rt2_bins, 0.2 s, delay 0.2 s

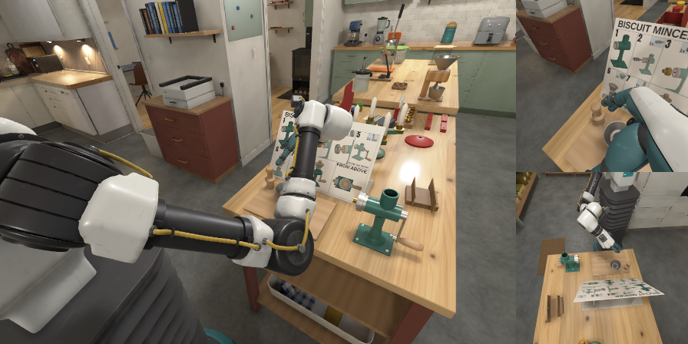R 529 -281 1112, -17 66 -74, 99 11 -13, 96, tips 15 -12 123, 24 106 124, 6 106 125, -10 40 66, -21 39 60. Base. Camera -95 -466 1492, 76 33 -56, 36 -93 -8

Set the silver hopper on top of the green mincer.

0 128 127 128 128 128 128 0 128 128 128 128 128 128 128 128 128 128 128 128 128 128 128 124 138 130
